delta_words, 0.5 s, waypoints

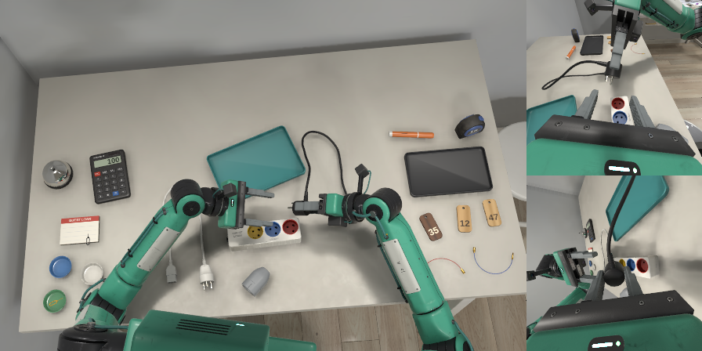R 15 1455 517, -82 54 19, 56 82 10, 36. L -77 1454 515, 86 51 3, -7 18 -98, 60. Camera 1613, -6 92 38, 100 6 0

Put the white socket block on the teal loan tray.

R left 7 up 36 near 11 tipnear 4 cw 12 tipright 12 close 35 L left 105 down 42 near 25 tipnear 9 ccw 9 tipleft 16 open 26
